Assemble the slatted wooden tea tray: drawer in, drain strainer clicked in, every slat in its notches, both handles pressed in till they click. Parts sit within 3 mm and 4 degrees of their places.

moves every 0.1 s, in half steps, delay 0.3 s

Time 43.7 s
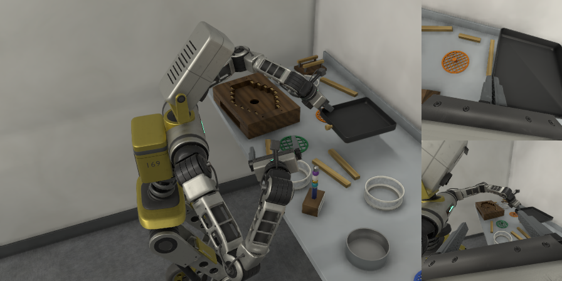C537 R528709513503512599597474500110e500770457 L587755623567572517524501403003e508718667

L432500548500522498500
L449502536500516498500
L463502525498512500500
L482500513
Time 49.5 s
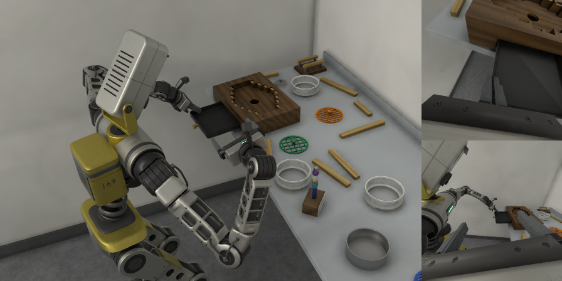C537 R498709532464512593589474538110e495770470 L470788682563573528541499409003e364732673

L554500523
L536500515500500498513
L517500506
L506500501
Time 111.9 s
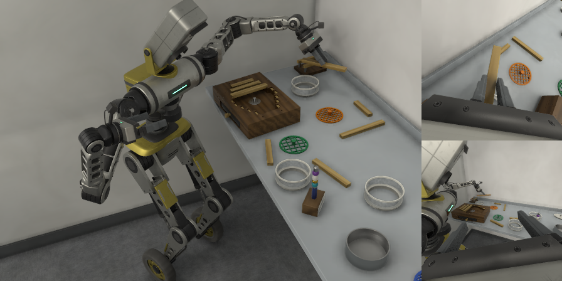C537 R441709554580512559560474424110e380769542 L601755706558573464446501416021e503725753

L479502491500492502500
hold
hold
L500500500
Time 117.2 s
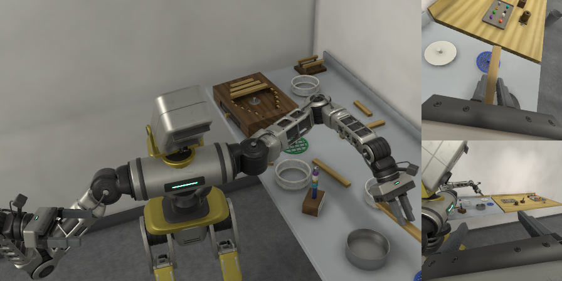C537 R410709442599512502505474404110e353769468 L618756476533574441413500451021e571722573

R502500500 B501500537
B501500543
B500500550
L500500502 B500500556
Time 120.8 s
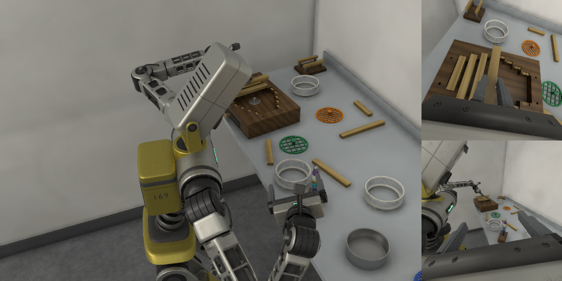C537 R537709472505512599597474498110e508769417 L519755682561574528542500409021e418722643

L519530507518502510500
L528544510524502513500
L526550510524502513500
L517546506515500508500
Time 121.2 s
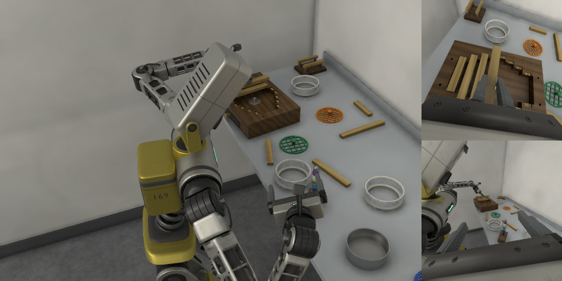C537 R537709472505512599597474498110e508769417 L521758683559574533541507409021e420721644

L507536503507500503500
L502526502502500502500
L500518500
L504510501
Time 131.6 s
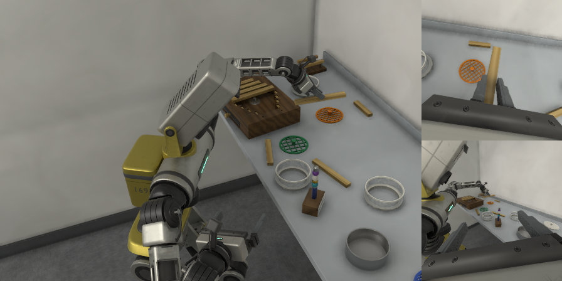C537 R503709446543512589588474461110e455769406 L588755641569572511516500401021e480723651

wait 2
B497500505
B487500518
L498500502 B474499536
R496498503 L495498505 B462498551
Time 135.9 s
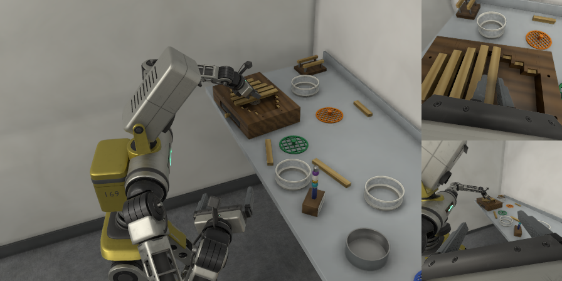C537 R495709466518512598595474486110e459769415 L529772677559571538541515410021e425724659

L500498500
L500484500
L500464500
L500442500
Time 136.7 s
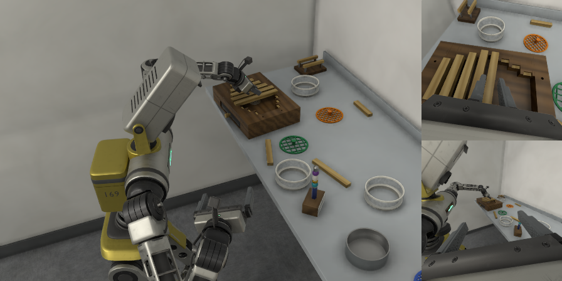C537 R495709466518512598595474486110e459769415 L529763677559571538541515410026e424724659

L545496419496534501500
L546500415496536501500
L547502417496536501500
L547500417496536501500
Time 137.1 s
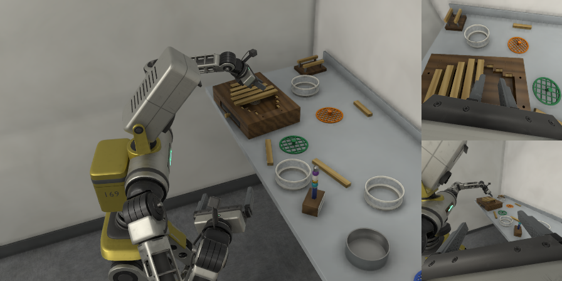C537 R495709466518512598595474486110e459769415 L537755662565573523520512403029e431726659

L544500415496538503500
L544500415496536503503
L545500417496536501500
L543500417496536501500e561514487
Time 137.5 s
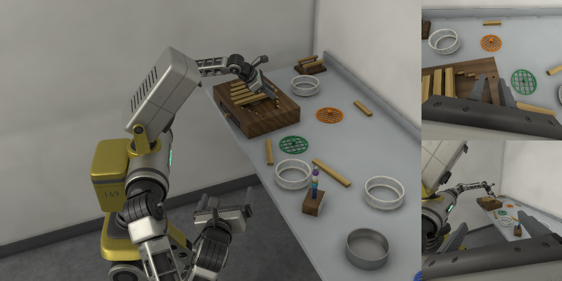C537 R495709466518512598595474486110e459769415 L546755647567574505497510401029e442730659

L543500417496536501500e562512483
L543500417496536501500e562510481
L540502415496536503500
L540500415496536503500
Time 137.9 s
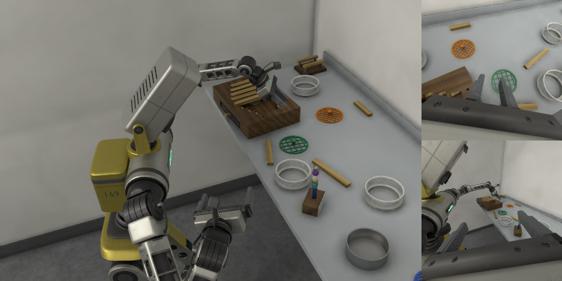C537 R495709466518512598595474486110e459769415 L555756629565575485470507405032e455734656

L541500417496536501503
L541500417496536501500
L541500417496536501504
L541506417496534501500
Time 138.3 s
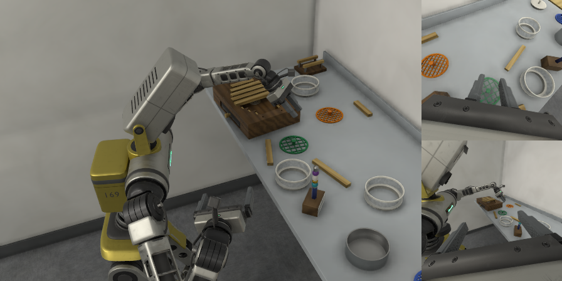C537 R495709466518512598595474486110e459769415 L564756611557575467446504416032e469736650

L539516420496534503500
L536538428498530502500
L532558439498522500500
L522570458498514500500
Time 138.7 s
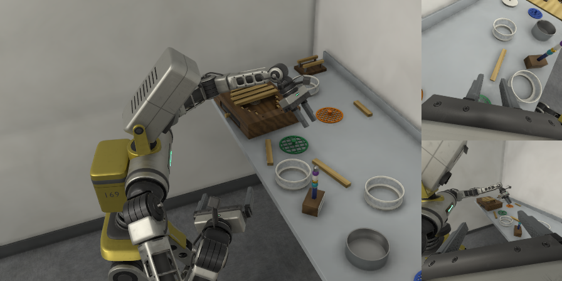C537 R495709466518512598595474486110e459769415 L573757593546574451426502433036e484738639

L515570476
L508558487
L503540493
L502520498
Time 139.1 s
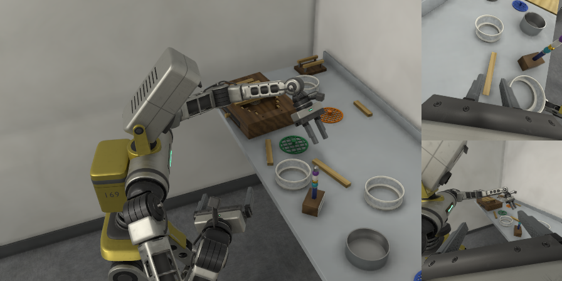C537 R495709466518512598595474486110e459770415 L579771581537574443416500445036e491743631

hold
L500502500
hold
L500502498
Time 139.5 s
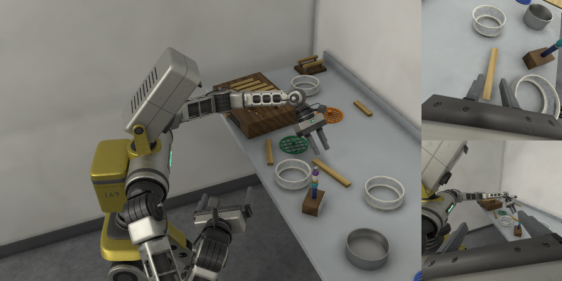C537 R495709466518512598595474486110e459770415 L580776581537574444417500445036e491746630

L505508491
L513518480
L521530467
L525538460
L521540465
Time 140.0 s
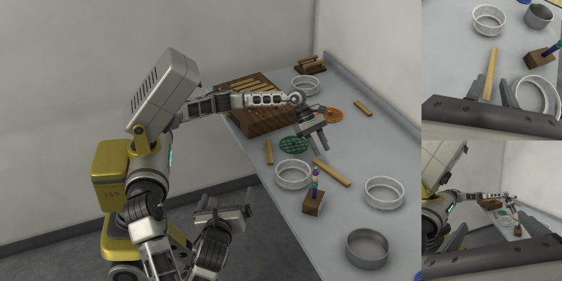C537 R495709466518512598595474486110e459770415 L581777579537574444417500445036e492747629

L518536471500500498500
L513532480
L508528487
L503518495
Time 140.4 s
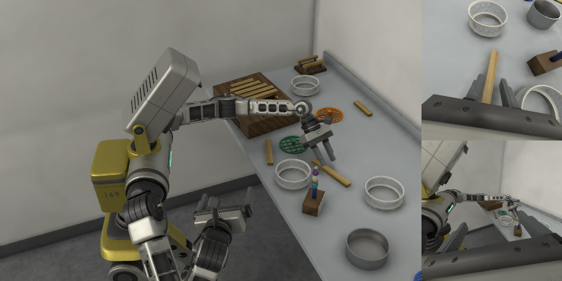C537 R495709466518512598595474486110e459770415 L585785572537574444416500445036e496749621

L502508500
hold
hold
L500500500500500500464
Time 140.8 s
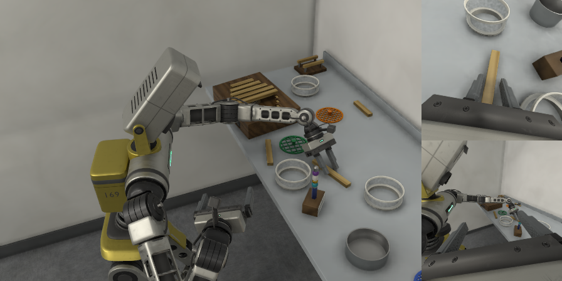C537 R495709466518512598595474486110e459770415 L587790569537574443416500445036e497751619

hold
hold
hold
hold
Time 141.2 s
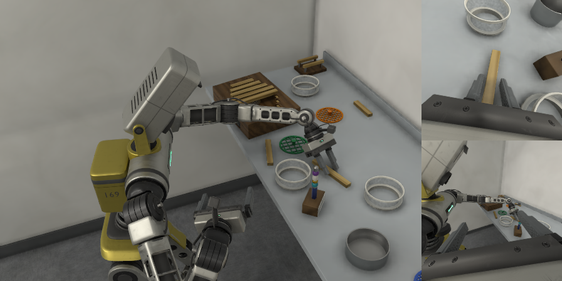C537 R495709466518512598595474486110e459770415 L587790569537574443416500445021e497751619

hold
L500482500
L500462500
L500434500
L500418500
L500402498
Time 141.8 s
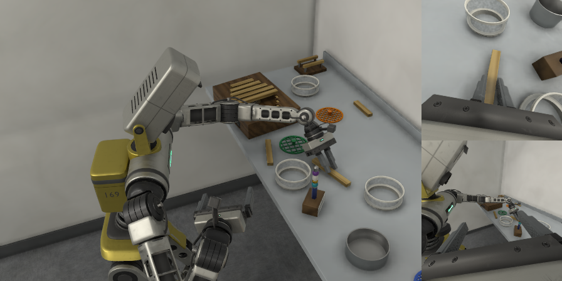C537 R495709466518512598595474486110e459770415 L587785569537574444416500445021e497749619

L499396492500498500500
L499396476500492500500
L500402458500484500500
L499418436500476500500
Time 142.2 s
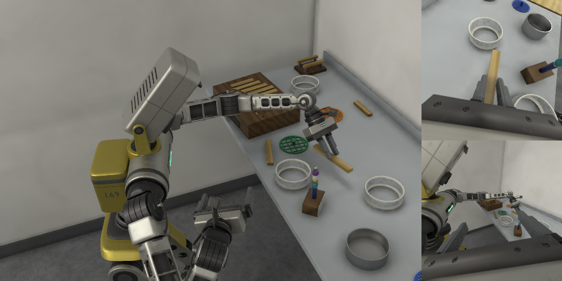C537 R495709466518512598595474486110e459770415 L587767569538574444417500445021e498740620

L499432421500472500500
L499442411500468500500
L499446409498466500500
L497450408498464500500
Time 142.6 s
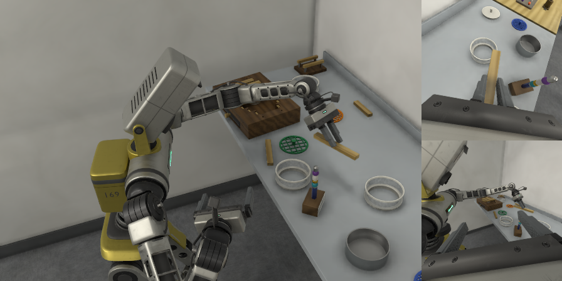C537 R495709466518512598595474486110e459770415 L587747554547574452428501430021e501731616

L497450409500466500500
L498454417500468500500
L498460428500472500500
L498470444500478500500
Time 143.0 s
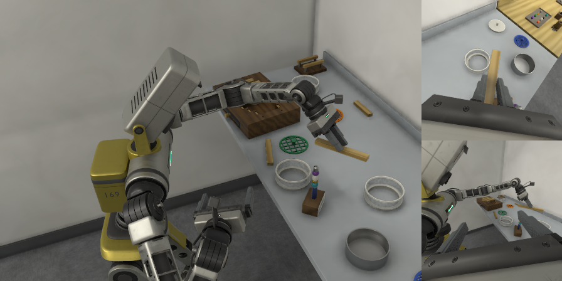C537 R495709466518512598595474486110e459770415 L587738537557574463446500416021e506722603

L499478462500484498500
L499490482
L499496496498498500500
hold
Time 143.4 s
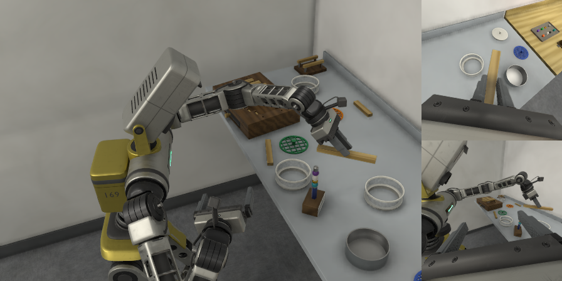C537 R495709466518512598595474486110e459770415 L586731524562574474461501408021e507715589

hold
hold
B494500507
B482500521
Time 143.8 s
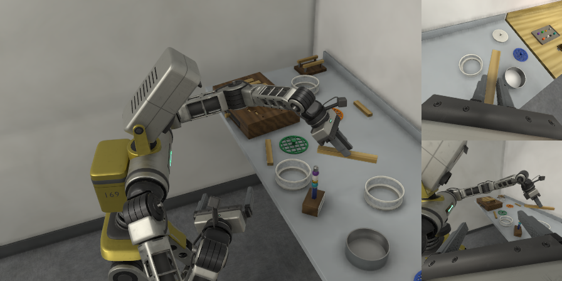C537 R495709466518512598595474486110e459770415 L586731524563573474462500408021e507715589

B467499536
R494498503 L494496503 B455498549
L496496503 B446497559
L498498502 B440496567
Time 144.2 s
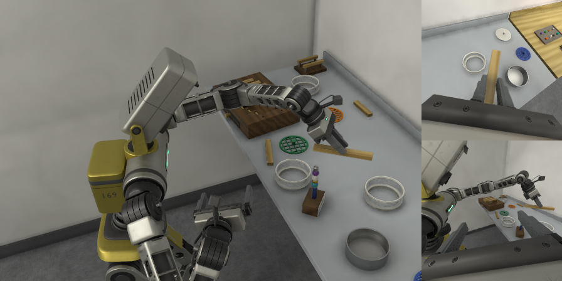C537 R490709471511512599596474493110e458770417 L577731536564573478468500405021e496715593

R500500500 B436496571
B436496571
R500500500 L500500500 B439496568
B445496561
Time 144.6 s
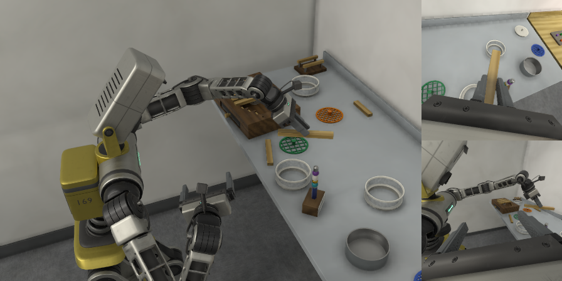C537 R475709482491512599596474512110e454770423 L547731563567573491488500401021e458715604

B454497552
R502500498 L502502498 B466499539
B478500525
L504502499 B492500511
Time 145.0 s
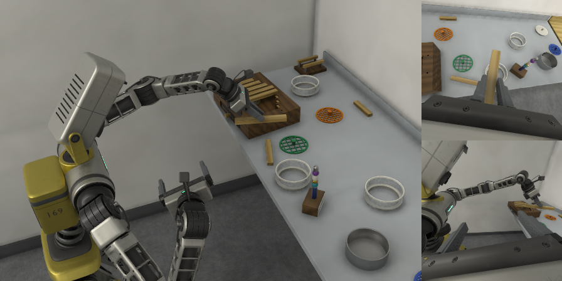C537 R461709489475512596593474527110e450770427 L519730580568573502503500400021e420715606

L504502497 B506500507
R504502499 B520500513
B532501524
B543501533
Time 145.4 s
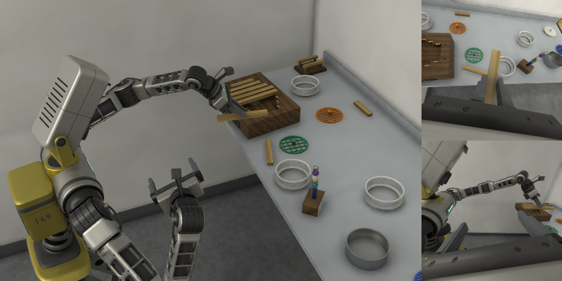C537 R457709491471512595591474531110e450769429 L511730585568573506509500400021e411715606

B552502540
B560502546
L501500504 B564503549
R501500504 B564503550
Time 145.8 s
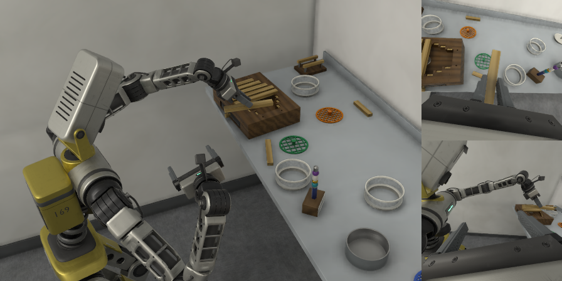C537 R477709512461512591587474541110e471770446 L521731611567573513519500402021e417715619

L498500500 B562503548
B557503544
B550502538
B540501531
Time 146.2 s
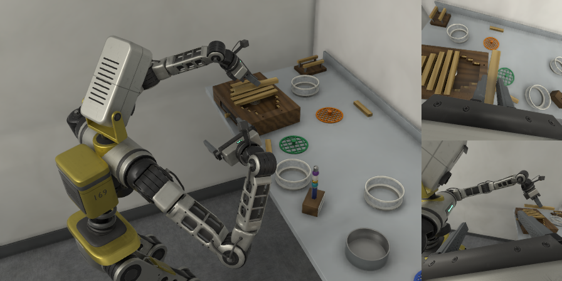C537 R497709540449512585581474552110e503770478 L527731644564573521532500405021e424715640

R497498496 B528501522
L499496496 B515500512
R497498494 L499496496
hold
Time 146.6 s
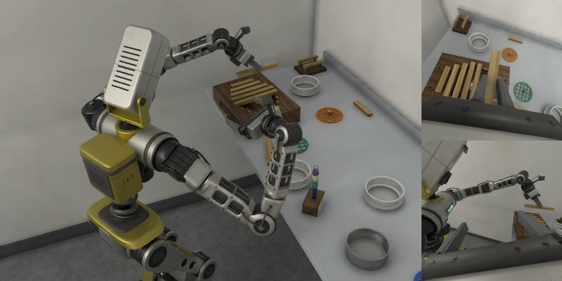C537 R509709562441512580576474560110e521769500 L529731669562574527541500409021e427715655

hold
hold
hold
hold
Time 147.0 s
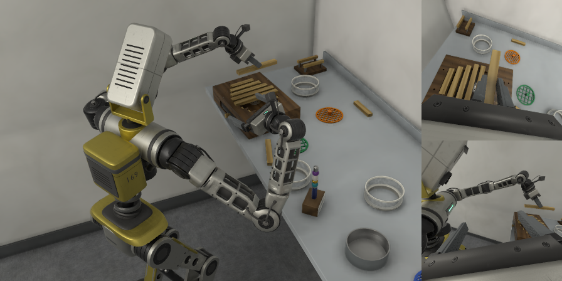C537 R509709563441512580576474560110e522769502 L529731669562573528541500409021e427715655

hold
L500516500
L500534500
L500558500
L498572500
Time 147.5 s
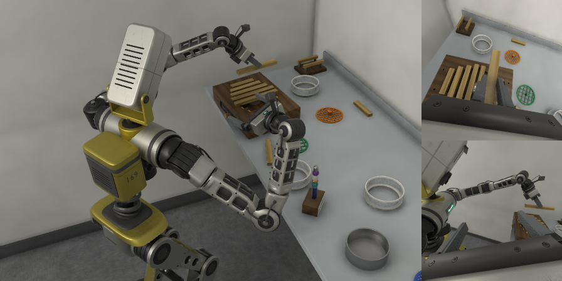C537 R510709563441512580576474560110e522769502 L529733669562573528541500409021e427715656

L498580498
L500576498
L500560500
L500542500
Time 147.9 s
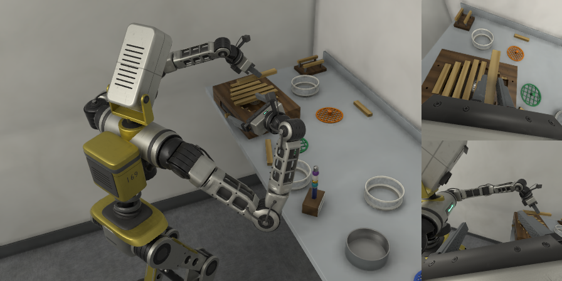C537 R510709563441512580576474560110e522770502 L529746669562573528541500409021e425723659

L500520500
hold
hold
hold
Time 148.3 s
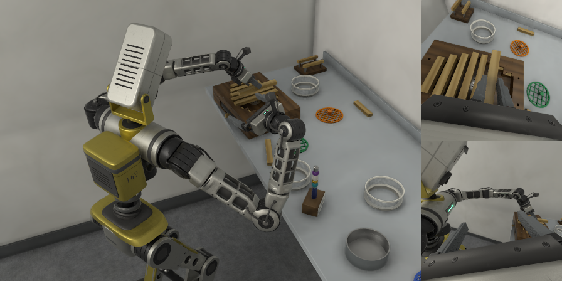C537 R510709563441512580576474560110e522769502 L529756669562573528541500409021e424728660

hold
hold
L498500498
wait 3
L504516501509500507500
L510532503520500511500
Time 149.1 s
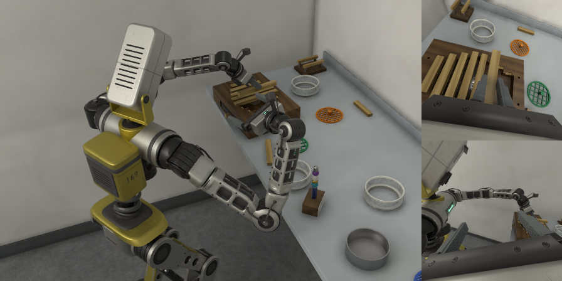C537 R510709563441512580576474560110e522769502 L529755669562573528541500409021e424728660

L514544500524502513500
L510548503522500513500
L506544501515500508500
L504538499508500503500
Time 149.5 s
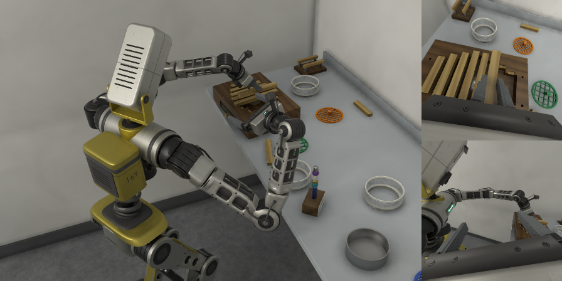C537 R510709563441512580576474560110e522769502 L530760669558574534541510409021e428728657

L500528500
L500518500
L502508502
L507504503
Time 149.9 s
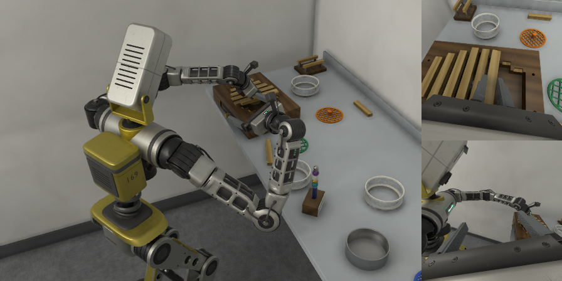C537 R510709563441512580576474560110e522769502 L532769670554573541540521411021e430731655

hold
L502502500500500498500
L502502498499500496500
L501504496
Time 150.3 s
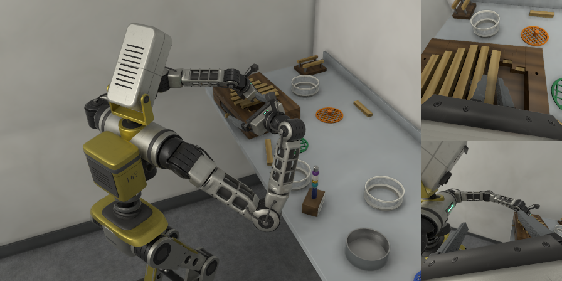C537 R510709563441512580576474560110e522769502 L532771670554573541540521411021e431732655

L501504496493500497500
L500504500489500495500
L500504500491500495500
hold
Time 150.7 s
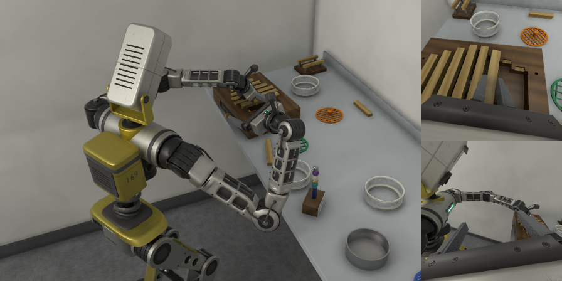C537 R510709563441512580576474560110e522769502 L532771670556573540540519410021e430733655

hold
L500500498500500500510
L500500498500500500505
hold
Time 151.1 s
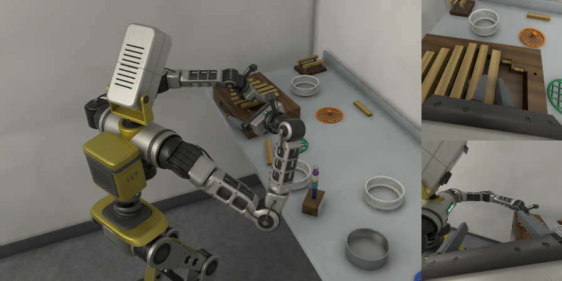C537 R510709563441512580576474560110e522770502 L532772670557573538541515410021e429734656

hold
L500498502
L500484500
L500464500
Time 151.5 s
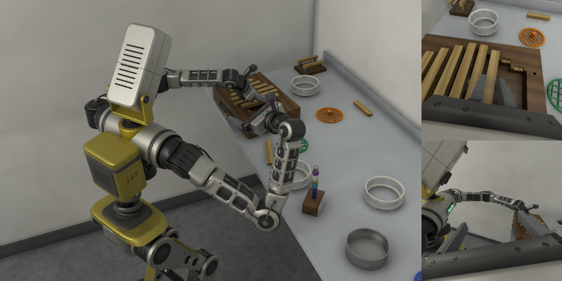C537 R510709563441512580576474560110e522770502 L532772670557573538541515410026e429734656

L498440500
L492426501
L464430503498496498500
L434446507496492499500
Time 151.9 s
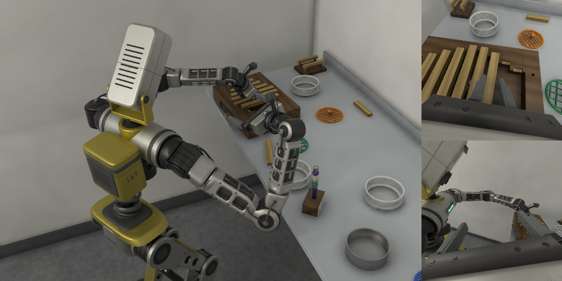C537 R510709563441512580576474560110e522769502 L532765670557573538541515410026e429730656

L411462511496490499500
L400470510496490499500
L396474511496488499500
L394476511496488499500
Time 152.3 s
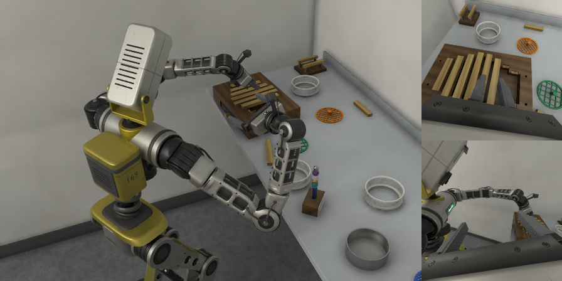C537 R510709563441512580576474560110e522770502 L520752671556573539545512411026e419725663

L394478509496488499500
L394478509495488497500
L394478511494488499500
L394476511494488499500
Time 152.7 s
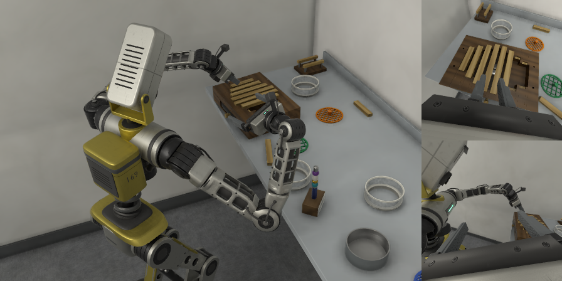C537 R510709563441512580576474560110e522770502 L498747672555573541552509415026e401723671

L396476511496488499500e410488505
L396476511496488499500
L394476511494488499500
L396476509494488499500
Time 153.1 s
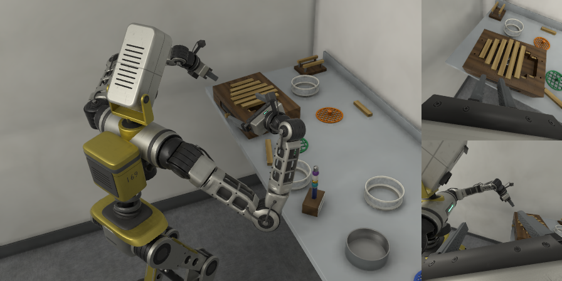C537 R510709563441512580576474560110e522770502 L478742674553573543558506419026e382722674

L404480510496490499500
L416482508496492499500
L436486507496492499500
L458490504
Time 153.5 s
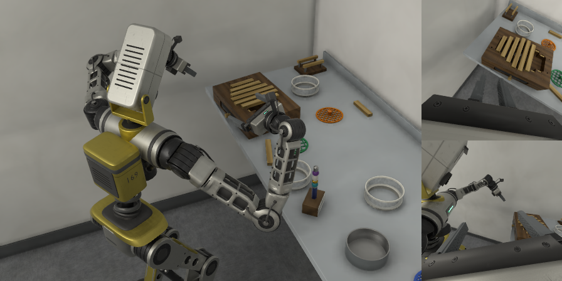C537 R510709563441512580576474560110e523770502 L457737676550574545565502424026e362722671

L480496503
L492498501
hold
hold
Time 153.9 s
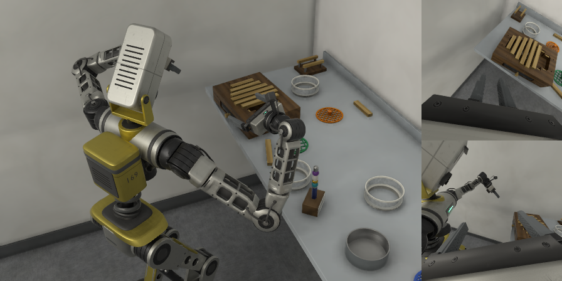C537 R510709563441512580576474560110e523770502 L445734677549574545568500427026e353723668

hold
R500500502
R499502508496500501500
R501504518492502501500
R500506526488502502500e509486505
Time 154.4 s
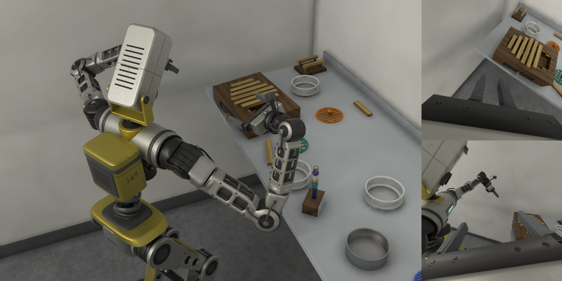C537 R510709563441512580576474560110e523770502 L444734677549574545568500427026e353723668

R499508535486504502500e512484510
R500512544482506501500e515476508
R501516550478508501500e517472504
R501522552476508501500e516470502
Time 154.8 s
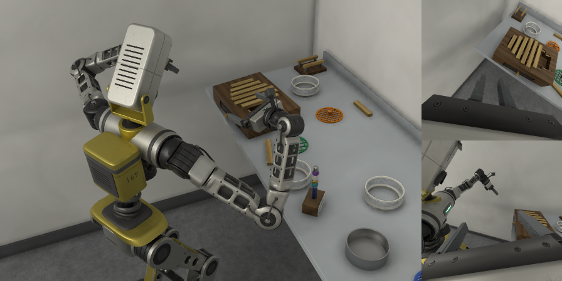C537 R510710568442518579577480561110e524767502 L444734677549574546568500427026e353722668

R502528556474512502500e516468502
R504534558472514500500e516466500
R508540555471516498500
R514546553471520496500
